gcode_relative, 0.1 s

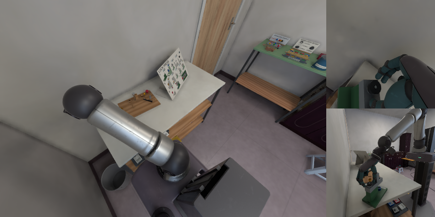R 708 183 122, 0 0 -100, 100 8 0, 39, tips 14 17 124, 23 71 126, 6 71 125, -10 40 66, -21 39 59. Base. Camera 1 108 805, 46 -39 -80, -65 -76 0

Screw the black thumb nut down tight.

G91 G1 X0.1 Y2.0 Z0.1 A0.0 B0.0 C1.5 S38.6
M100 (thumb) 0.8 1.8 -0.8
